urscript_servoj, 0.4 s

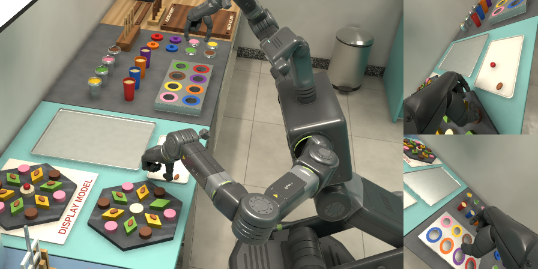R joints 146 75 -76 110 -85 104 -143, 440 -363 266, -1 0 -100, 100 -1 -1, 32, tips 15 14 124, 15 79 126, 6 44 74, -10 40 66, -21 39 59. L joints 120 54 -91 112 92 -58 10, 540 144 58, 0 1 -100, -65 76 0, 15, tips 17 -26 107, 17 -68 108, 7 -44 74, -9 -41 65, -21 -39 60. Torso joints 94. Base. Camera 515 1382 1139, -6 -80 -60, -100 2 7
servoj([2.5531, 1.3083, -1.3274, 1.9274, -1.4759, 1.8144, -2.5036]) # right
rq_move(170) # right
set_thumb([0.015, 0.014, 0.124]) # right
set_index([0.015, 0.079, 0.126]) # right
set_middle([0.006, 0.044, 0.074]) # right
set_ring([-0.010, 0.040, 0.066]) # right
set_little([-0.021, 0.039, 0.059]) # right
servoj([2.0869, 0.9459, -1.5905, 1.9533, 1.6097, -1.0207, 0.1768]) # left
rq_move(215) # left
set_thumb([0.017, -0.026, 0.107]) # left
set_index([0.017, -0.068, 0.108]) # left
set_middle([0.007, -0.044, 0.074]) # left
set_ring([-0.009, -0.041, 0.065]) # left
set_little([-0.021, -0.039, 0.060]) # left
set_torso([0.094])
set_base([0.000, 0.000, 0.0000])

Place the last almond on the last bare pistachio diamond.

servoj([2.5533, 1.3073, -1.3272, 1.9269, -1.4760, 1.8143, -2.5036]) # right
set_middle([0.006, 0.044, 0.073]) # right
set_little([-0.022, 0.039, 0.060]) # right
servoj([2.1087, 0.8561, -1.6265, 2.1835, 1.3032, -1.0947, 0.7981]) # left
rq_move(216) # left
set_little([-0.021, -0.039, 0.059]) # left
set_base([0.000, 0.000, -0.0001])
